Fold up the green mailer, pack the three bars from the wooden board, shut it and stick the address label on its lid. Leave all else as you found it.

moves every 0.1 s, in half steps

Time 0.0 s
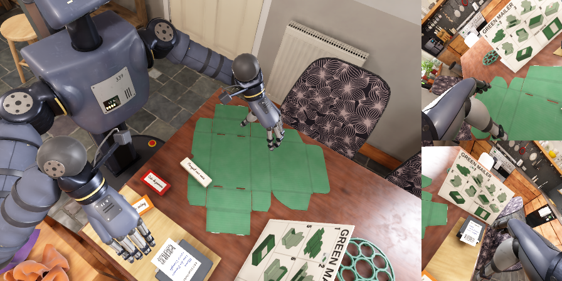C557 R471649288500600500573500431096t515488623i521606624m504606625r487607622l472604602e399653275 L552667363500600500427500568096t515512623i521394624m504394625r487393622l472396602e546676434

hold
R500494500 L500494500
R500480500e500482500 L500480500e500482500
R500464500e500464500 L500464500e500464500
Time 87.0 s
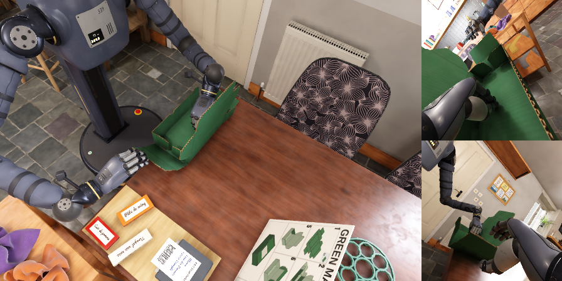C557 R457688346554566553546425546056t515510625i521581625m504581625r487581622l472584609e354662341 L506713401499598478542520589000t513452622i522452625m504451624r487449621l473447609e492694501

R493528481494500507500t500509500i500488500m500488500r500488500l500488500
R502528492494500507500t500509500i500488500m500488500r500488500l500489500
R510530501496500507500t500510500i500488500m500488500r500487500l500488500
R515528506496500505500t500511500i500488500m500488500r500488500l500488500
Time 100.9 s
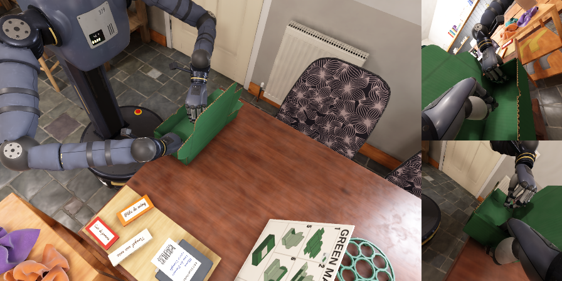C557 R482713372504600506560493580003t518541622i520559625m504559625r487559621l472561609e390658336 L502701402503596474522525594000t512452622i521453624m504448626r487449621l472447609e512673516

L531558501517544499500i500503499
L523568500513534499500
L512558501508520500500
L504542501
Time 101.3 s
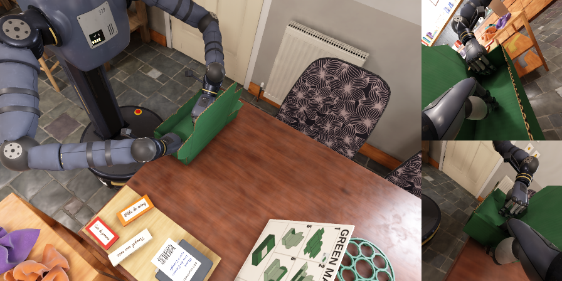C557 R482713372504600506560493580003t518541622i520559625m504559625r487559621l472561609e390658336 L506713402498598481542518589000t512451622i521453625m504448626r487449621l472447609e514671510

L500534500
L499542502t504493497i499505498m501505498
L499546502t504492497
Lt504491496i499505497
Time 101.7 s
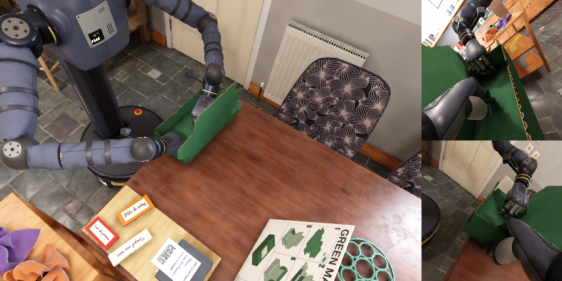C557 R481713372505600505560493580004t518541622i520559625m504559625r487559621l472561609e391658336 L506713401499598479541520589000t513451622i522454624m504449625r487449621l472447609e513672510

Lt504489495i498506497m500506498
L501546504
Lt506477487i498512493m501510495
L505544505t507476486i499513493
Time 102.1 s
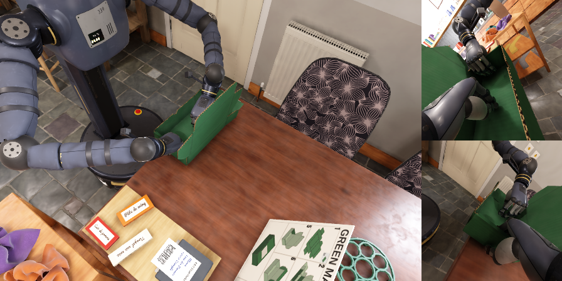C557 R481713372505600505560493580004t518541622i520559625m504560625r487560621l472561609e391658336 L505713401498598479542520589000t512450621i521454623m503449625r487449621l472447609e513672510

Rt503526487i500482493l500499500 L505536505
L504526507
L505516505
L503508505t507477487
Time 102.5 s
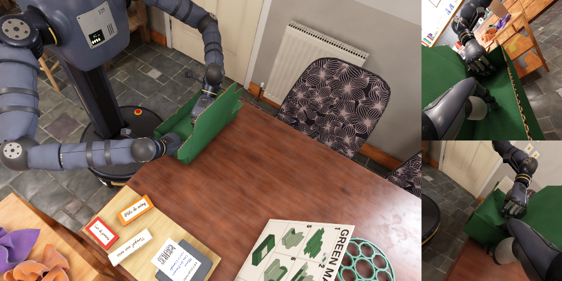C557 R482713372505600506560493580003t518541622i522559625m504560625r487559621l472560609e390658336 L506713401498598480542519589000t512449621i520454624m504448625r487449621l472447609e514672510

R500502500500498500500 L500506506502498499500
R498502499500496500500 L498506508502496499500
R498502499500496500500 L494506507502494499500
R498502501499494502500 L491506508502494501500
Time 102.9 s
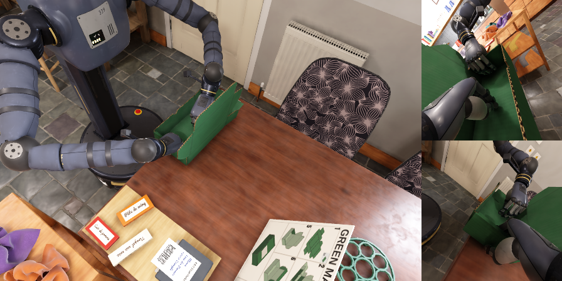C557 R481713372504600506558492581003t518541622i522560625m504559625r487559621l472560609e391658336 L505713402500598481539517590000t512449621i520454624m504447626r487449621l472447609e514671511

R498502501499494502500 L490506507500494500500
R500502500500496500500 L492506506500494500500
R500502500i497481492r501498500l500499500 L495506505
L498508501
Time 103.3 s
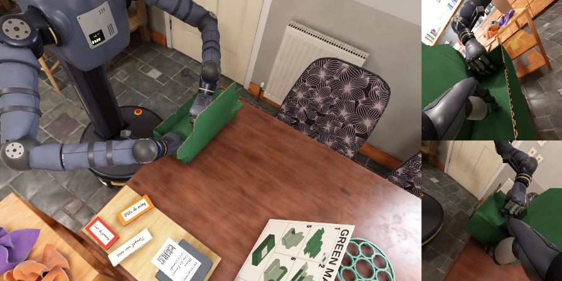C557 R481713372504600506555493583003t518541622i520560625m504559625r487559622l472560609e391658336 L504713403500598481536518591000t512449621i520454624m504447626r487449621l472447609e513672513

L502516501502504501500
L505526497502506501500
L509536496502508501500
L513544498502508499500i499512494
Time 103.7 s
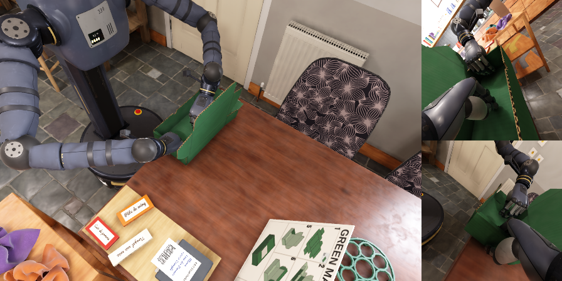C557 R481713373504600506555493583003t517541622i518560625m504559625r488559622l473559609e391658336 L504713403498598480541519589000t512450621i520456623m504448625r487449621l472447609e513672511

hold
L512546501
hold
hold
Ri502480491r500497499l500499500 L512528501
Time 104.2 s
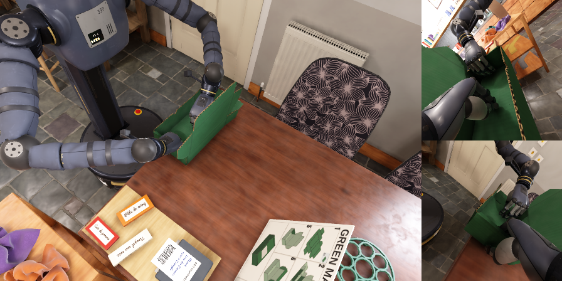C557 R481713373504600506555493583003t517541622i518560625m504559625r488559622l473559609e391658336 L505713402498598480542519589000t512450621i521456623m504448625r487449621l472447609e513672511

L512512501
L510496501
Ri498481492 L506482502
L500480500
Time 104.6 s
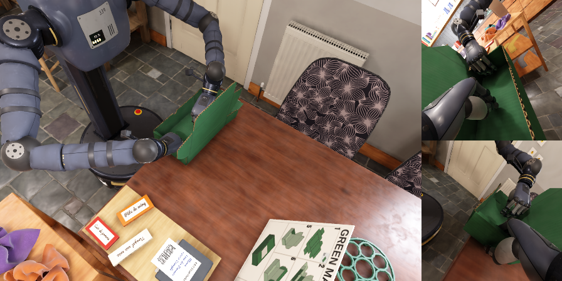C557 R481713372504600506555493583003t519541622i523559625m504559625r488558622l473558609e391658336 L506711403499598481542518589000t512449621i521455624m504448626r487449621l472447609e514671511

hold
hold
hold
L492500529508508515500
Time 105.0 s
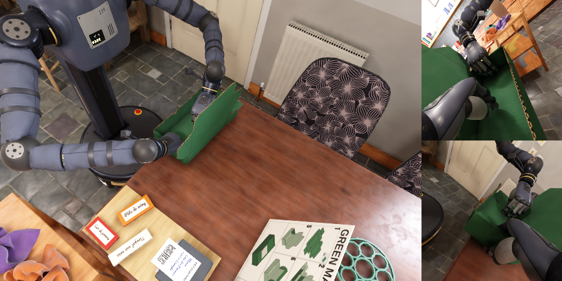C557 R481713372504600506555493583003t519541622i523559625m504559625r488558622l473558609e391658336 L506711403498598482542517589000t512449621i521455624m504448626r487449621l472447609e514670511

L480500557517516530500
L471502567513514527500
L464504560508508517500
L472502540504504509500
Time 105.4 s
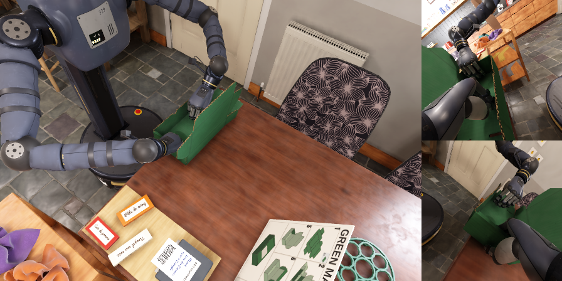C557 R481713372504600506555493583003t519541622i523559625m504559625r488558622l473558609e391658336 L499711417481598491547517587000t512449621i521455624m504448626r487449621l472447609e514669518

L484500518e499492516
L489502509
L490500507
L490502507
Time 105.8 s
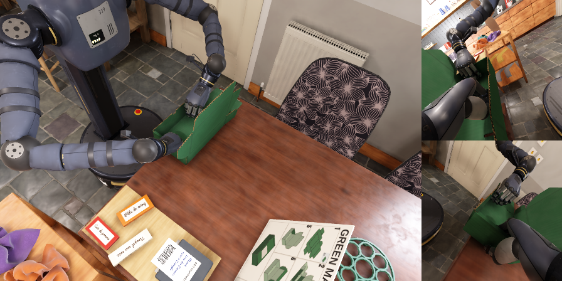C557 R481713372504600506555493583003t519541622i523559625m504559625r487558622l473558609e391658336 L496711419480598491547518587000t512449621i521455624m504448626r487449621l472447609e513668521

L491502508
L494500507
Rt500526486i497481491l501499500 L498500499501500498500
L509496476494494490500
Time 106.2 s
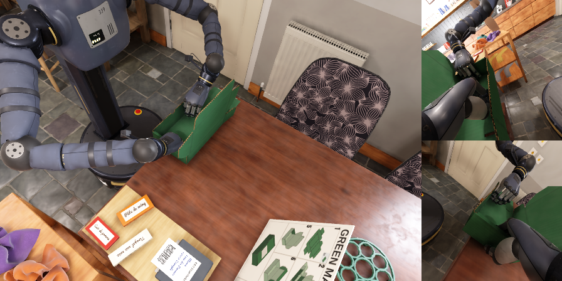C557 R481713373504600506555493583003t519541622i524559625m504559625r487559622l473559609e391658336 L496711419481598491547517587000t512449621i521455624m504448626r487449621l472447609e513668522

L520492452491488481500
R501502498500500500500 L529494442490488478500
L533500443490492483500
L535510450493496488500
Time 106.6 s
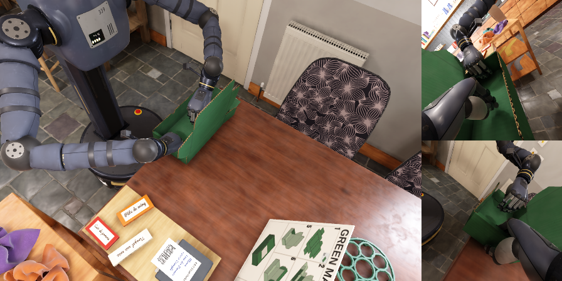C557 R481713372504600506555493583003t519541622i524559625m504559625r487559622l473559609e392658336 L503710407495598483543517589000t512449621i521455624m504448626r487449621l472447609e514669515

L531518457494498490500
L518526474
L507528491
L502530501
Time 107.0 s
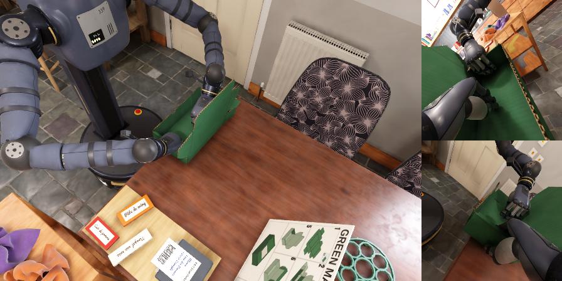C557 R481713372504600506555493583003t519541622i524559625m504559625r487559622l473559609e392658336 L506713402498598481543518589000t512449621i521455623m504448625r487449621l472447609e514671510

Rt500526487i496480491 L501542502
L501544504
hold
L503544505
hold
Rt501520491i499485494m500495498
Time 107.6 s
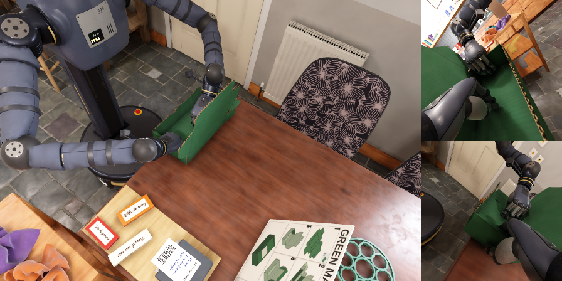C557 R481713373504600506555493583003t518541622i521559625m504559625r487559622l473559609e392658337 L506713402498598479543519588000t512449621i521456623m504448625r487449621l472447609e513672510

R502500499500506500500t500507497i500495498m500498499r500499500
R504496499500510500500t500499500i500501500m500501500r500501500l500501500
R504494499500510500500t500498500i500502500m500502500r500502500l500502500
R504492501502510501500t500498500i500503500m500503500r500503499l500503500
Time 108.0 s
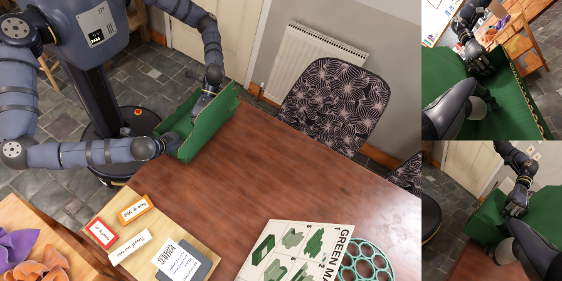C557 R481712373505600505559493580008t517538623i521561625m504561625r487560622l472560609e390657336 L506713402498598479543519588000t512449621i521456623m504448625r487449621l472447609e513672510

R504496499502508501500t501497500i500504500m500504500r500504500l501503500
R505494497t500494500i500505500m500504500r500505500l500505500
R503458497502502499500t499486501i500508500m500508500r500509500l501509500
R499420498508504494500t498491501i500503500m500503500r500504500l500507500
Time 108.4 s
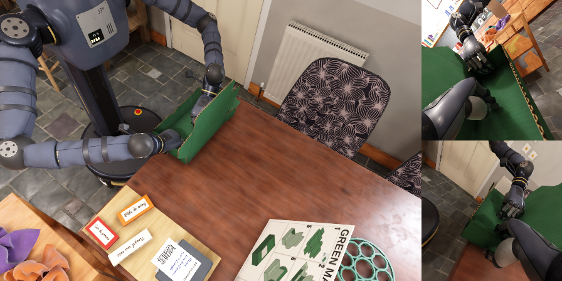C557 R481707373505600506562492578021t517531623i521567625m504566625r487567622l473567609e389655335 L506713402498598479543519588000t512449621i521456623m504448625r487449621l472447609e513672510

R490408493519512485500t498491501i500506500m500506500r500506500l500508500
R484416485529518477500
R479436471535522472500t499495500i500505500m500505500r500505500l500505500
R478456460537526471500t500496500m500503500l500504500
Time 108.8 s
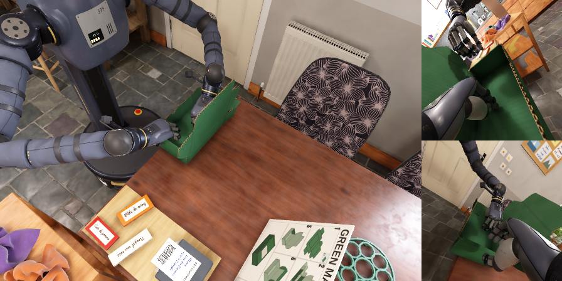C557 R477688371523595522567468566036t515522624i521573625m504572625r487573622l473575609e374652333 L506713402498598479543519588000t512449621i521456623m504448625r487449621l472447609e513672510

R476470454537532471500t500496500i500503500m500504500r500504500l500504500
R474480451536534475500t500496500i500504500m500504500r500504500l500504500
R474488451535538481500t500496500i500504500m500504500r500504500l500504500
R476496452532544488500t500496500i500504500m500503500r500503500l500503500
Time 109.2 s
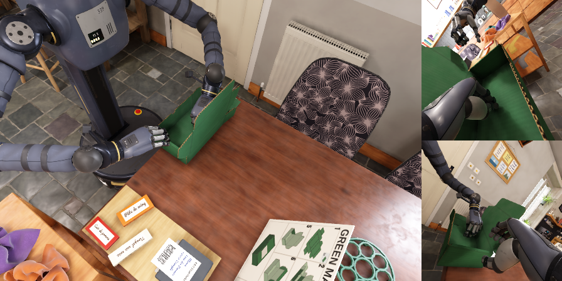C557 R472681363548580536572441536045t515517624i521577625m504577625r487578622l473580610e355654337 L506713402498598479543519588000t512449621i521456623m504448625r487449621l472447609e513672510

R478504454530546498500t500496500i500504500m500504500r500504500l500503500
R479510457530546504500t500496500l500503500
R482514460529548508500t500496500i500504500m500504500r500504500l500504500
R487514465528546512500t500496500
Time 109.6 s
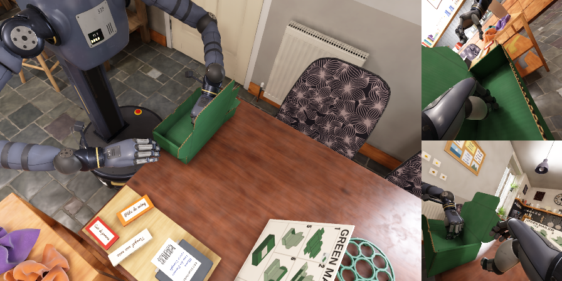C557 R466682354560573534578438496054t515513624i521581625m504581625r487582622l472584610e342649340 L506713402498598479543519588000t512449621i521456623m504448625r487449621l472447609e513672510

R496512472527542514500t500496500i500504500m500504500r500504500l500503500
R503510476525538513500t500499500i500500501m501500500r501500500l500501500
R506506479523534513500t500496500i500504500m500504500r501504500l500504499
R509506482523530513500i500503500
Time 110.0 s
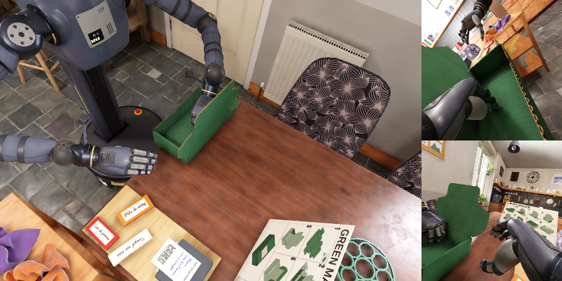C557 R465683349562572530577449462060t515509624i521584626m504584625r488585622l472587609e341640339 L506713402499598479543519588000t512449621i521456623m504448625r487449621l472447609e513672510

R513506485523530513500t500499500i500501500m500502500r500502500l500501500e513484491
R518508487527532516500t500496500i500503500m500504500r500504499l501500500e517494490
R524508488532534519500t500499500i500501500m500501500r500501500l500501500
R539504488530528525500t500495500i500505500m500505500r500505500l500504499
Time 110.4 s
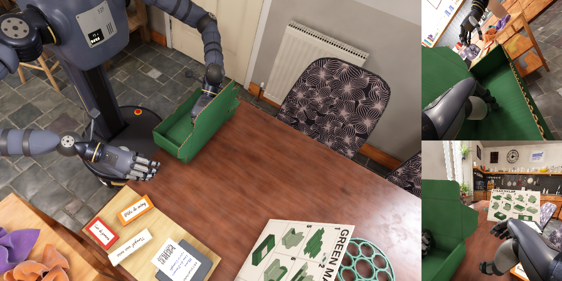C557 R468683346562573530569468435068t515505624i521588625m504588625r488589622l473590609e346637336 L506713402499598479543519588000t512449621i521456623m504448625r487449621l472447609e513672510

R551504490529516531500l500504499
R559502492524500534500e580470473
R560500494513482533500e582458475
R556496493507472527500
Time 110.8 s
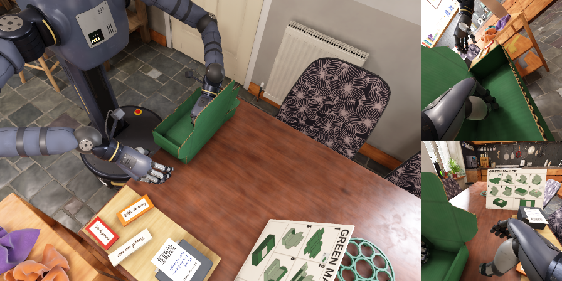C557 R478683346544580541573496432075t515502624i521591625m504592625r488592622l473593608e362631331 L506713402499598479543519588000t512449621i521456623m504448625r487449621l472447609e513672510

R538498496504480516500
R518500497
R505502497499498502500
hold
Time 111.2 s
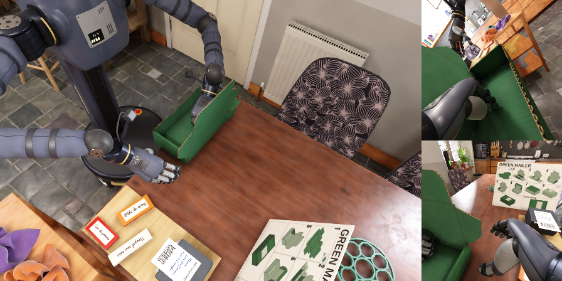C557 R482683346534582546579502439075t515502624i521591625m504592625r488592622l473593608e368629330 L506713402499598479543519588000t512449621i521456623m504448625r487449621l472447609e513672510

hold
hold
R505506495
R513506506
R529504531
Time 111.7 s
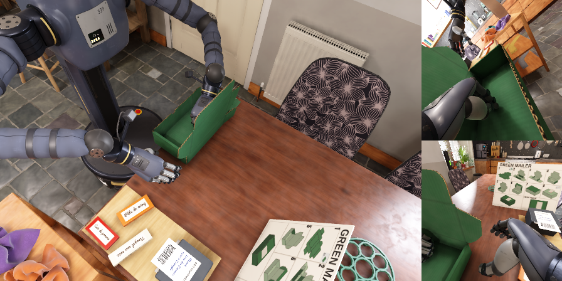C557 R483683346534582546579502439075t515502624i521591625m504592625r488592622l473593608e369629330 L506713402499598479543519588000t512449621i521456623m504448625r487449621l472447609e513672510

R529504550
R508506552
R484504549
R469504549
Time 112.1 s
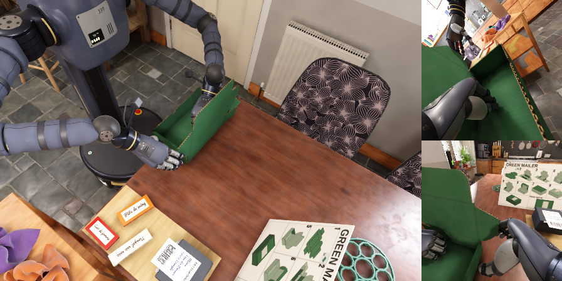C557 R484683358534582546579502438075t515502624i521592625m504592625r488592622l473593608e371630330 L506713402498598479543519588000t512449621i521456623m504448625r487449621l472447609e513672510

R475506557502506501500
R492506564502514501500e518512501
R514506568501522502500
R531504567501530502500i501495500m501498500
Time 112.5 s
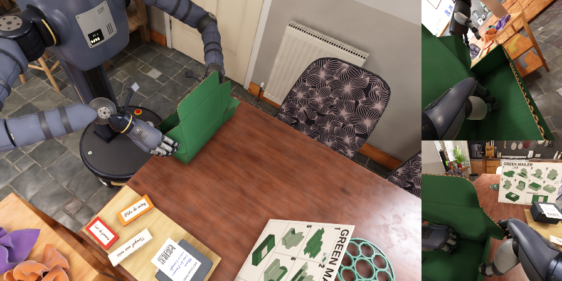C557 R480683370539582542571502430078t515502624i519597624m504593625r488592622l473593608e374633330 L506713402499598480543519588000t512450621i521456623m504448625r487449621l472447609e513672510

R548504559500532500500i502493501
R563504549500528500500i503491501
R575506536502524501500i504490502e610518521
R579506514502524501500i504493501e597508524
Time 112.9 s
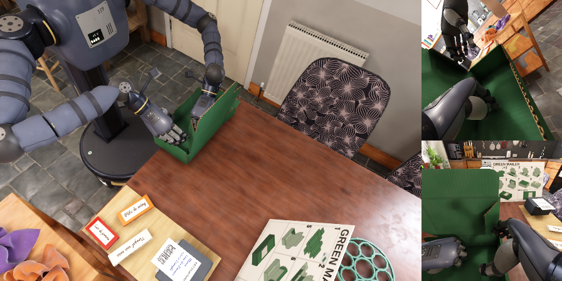C557 R491683380548582531553502415074t515502624i520589625m504592625r488592622l473593608e396639332 L506713402499598479543519588000t512449621i521456623m504448625r487449621l472447609e513672510

R565504500500518500500
R537504496499508502500i503501500
Ri502503500
Ri501504500m500501500
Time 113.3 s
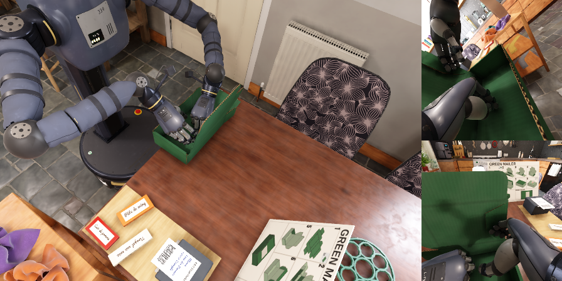C557 R499683381550582527545502411072t515502624i523586626m504591625r488592622l473593608e405639335 L506713402499598479543519588000t512449621i521456623m504448625r487449621l472447609e513672510

Ri500505500
Ri500505500
Ri499506500
Ri499507499
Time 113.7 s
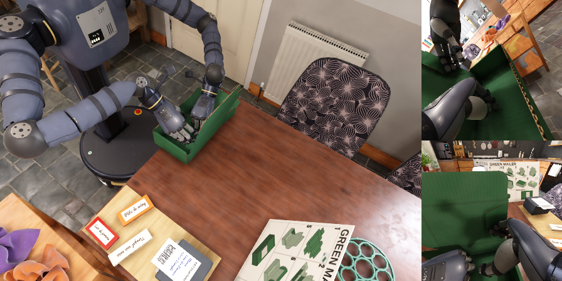C557 R499683381550582527546502411073t515502624i522588626m504592625r488592622l473593608e405639335 L506713402499598479543519588000t512449621i521456623m504448625r487449621l472447609e513672510

hold
Ri499507499
Ri499507499
Ri499507499
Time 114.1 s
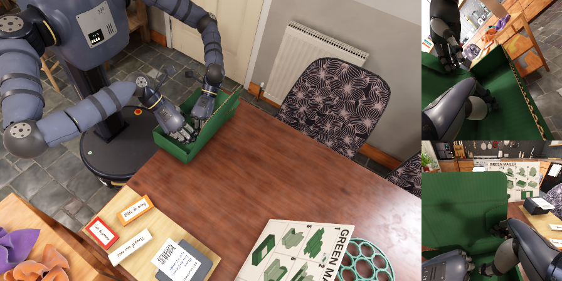C557 R499682381550582527546501411074t515502624i521590625m504592625r488592622l473593608e405639335 L506713402499598479543519588000t512449621i521456623m504448625r487449621l472447609e513672510

Ri500507499
Ri500507499
hold
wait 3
Ri501507499
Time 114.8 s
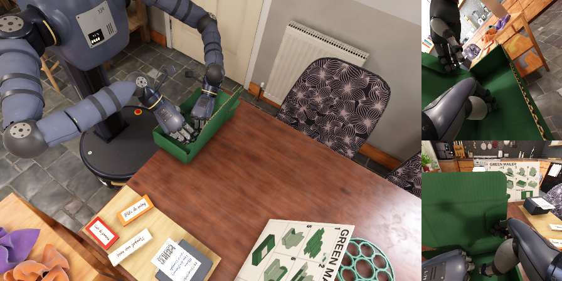C557 R499682381550582527546501411075t515502624i521591625m504592625r488592622l473593608e405639335 L506713402499598479543519588000t512449621i521456623m504448625r487449621l472447609e513672510

hold
hold
Ri501507500
hold
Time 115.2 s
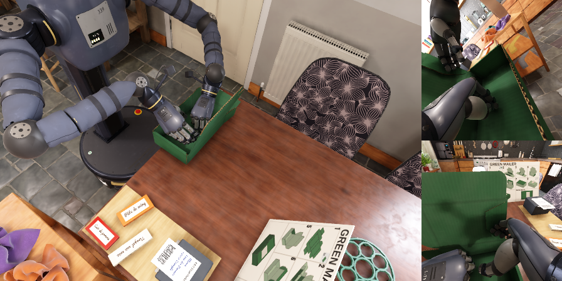C557 R499683381550582527546502411076t515502624i521592625m504592625r488592622l473593608e405639335 L506713402499598479543519588000t512449621i521456623m504448625r487449621l472447609e513672510

hold
Ri500505499
R486506490502494501500
R445506482502476501500
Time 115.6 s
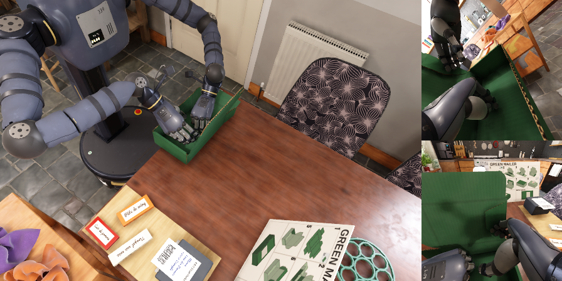C557 R498683380550582528547502412076t515502624i521594626m504592625r488592622l473593608e403639334 L506713402498598479543520588000t512449621i521456623m504448625r487449621l472447609e513672510

R416506466500460500500e364476467
R415506442499454502500i500501499
R428504425501458502500t500502500i500499500r500499500
R437502415500468500500t501507501i500496501m500498501
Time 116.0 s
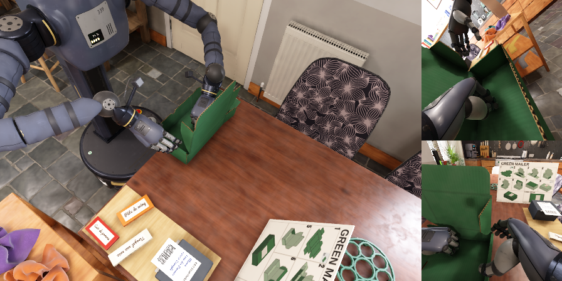C557 R479683370539582541571502430077t515502624i521597625m504592625r488592622l473593608e373633330 L506713402499598479543519588000t512449621i521456623m504448625r487449621l472447609e513672510

R444504428492472498500t500503500i500495500m500497500r500498500l500497501
R450508465482466499500t500505500i500487500m500495500r500496500l500495501
R460510501471458498500t500510500i500488500m500489500r500489500l500488501
R472510525468454497500t500511500i500487500m500488500r500489500l499491500
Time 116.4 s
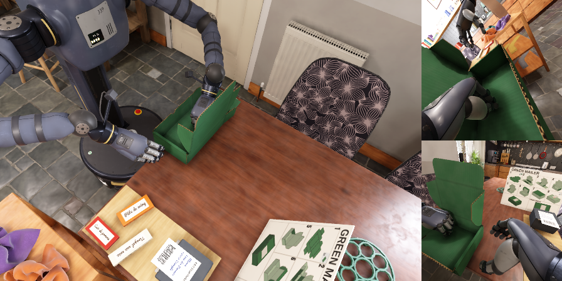C557 R467684362530587539587492451061t515509625i521585625m504586625r488587622l473585610e356630332 L506713402499598479543519588000t512449621i521456623m504448625r487449621l472447609e513672510

R483512539468454497500t500510500i500488500m500488500r500489500l499494499e498488499
R496512545468454497500t500509500i500488500m500488500r500488500l500493499
R509510550468454497500t500509500i500488500m500488500r500488500l500490500
R521510556468454497500t500510500i500488500m500488500r500487500l500489500
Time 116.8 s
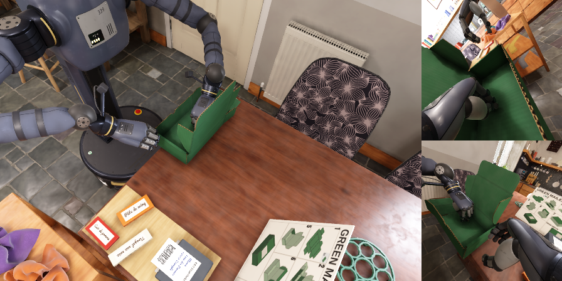C557 R464686372521594525597481487033t515522625i521570625m504570625r488571622l473573609e359628331 L506713401499598479543519588000t512449621i521456623m504448625r487449621l472447609e514672510

R535512560468454497500t500504500i500495500m500495500r500494500l500495500
R550514566468454497500t500504500i500495500m500495500r500494500l500495500
R562520568470458498500t500505500i500495500m500495500r500494500l500494500
R576530563474464497500m500495500
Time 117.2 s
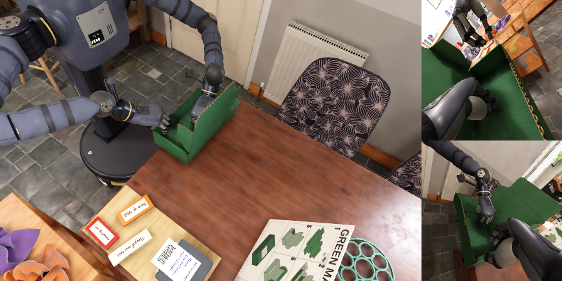C557 R473688386518598508595480525018t515528625i521561626m504562626r488562622l472565610e379627329 L506713402499598479543519588000t512449621i521456623m504448625r487449621l472447609e514672510

R581546544482474499500t500506500i500495500m500494500r500494499l500494500e617508513
R579566514490484499500t500506500i500495500m500495500r500494499l500494500e589522515
R564584493t500506500i500495500m500494500r500494500l500494500e558540515
R544600483t500506500i500494500m500494500l501494500
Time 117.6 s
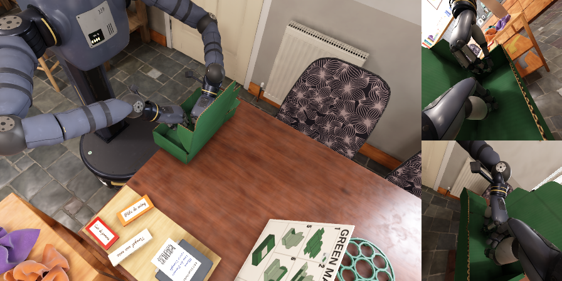C557 R489701391518598500590483540005t515536625i521555626m504555626r488554621l472557610e400632332 L506713402499598479543519588000t512449621i521456623m504448625r487449621l472447609e513672510

R525592484t500506500i500495500r500496500
R512568489500500500500t500506500
R506544493t500509497i499494498m500497499
R502548494t501514495i499491497m500496498
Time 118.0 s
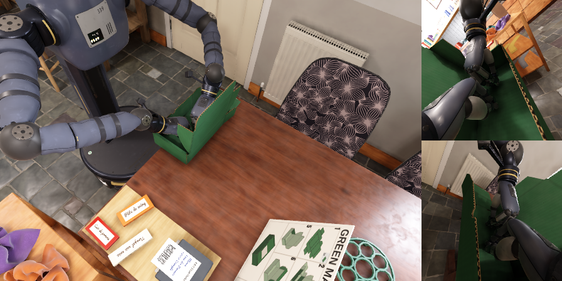C557 R492713390520598500590482540000t514542625i521552626m504551626r488551622l473553610e402640334 L506713402499598479543519588000t512449621i521456623m504448625r487449621l472447609e513672510

R504554493t502517493i499490496m500495497
R507554491t504523490i499487494m500494496
Rt504520491
Rt505524488i498485493m501493496 L503544505
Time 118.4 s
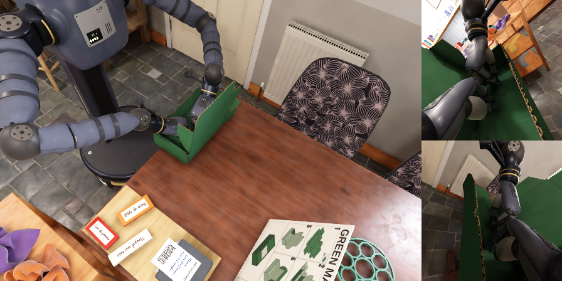C557 R492713390521598500589481541000t513546623i522548625m503550625r488551621l473553610e402642334 L506713402500598479543519588000t512449621i521456623m504448625r487449621l472447609e513672510

Rt506526486i497486493m501491496 L503544505506500502500
Rt508527485i498487493m502490495
hold
Ri499488494 L503524505t506483491i499508496m501509496
